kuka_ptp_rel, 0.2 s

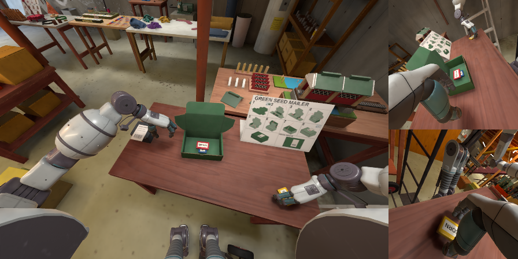R joints -5 98 -43 114 135 -36 -131, 233 -467 24, 9 4 -99, -27 96 1, 82, tips 22 7 153, 30 109 155, 6 109 155. L joints 33 48 -31 119 76 -77 -37, 505 164 170, 0 1 -100, -15 99 1, 51, tips 21 -23 154, 30 -94 155, 6 -94 155. Torso joints 554. Base. Head 0 54. Camera 121 0 744, 59 0 -81, 0 -100 0

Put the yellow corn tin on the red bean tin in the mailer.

R: PTP_REL {A1 0.00, A2 -0.20, A3 -0.02, A4 -0.21, A5 -0.09, A6 -0.09, A7 -0.06}
L: PTP_REL {A1 -0.48, A2 0.43, A3 0.60, A4 0.32, A5 0.41, A6 0.54, A7 0.45}
L: GRIP(58.2)
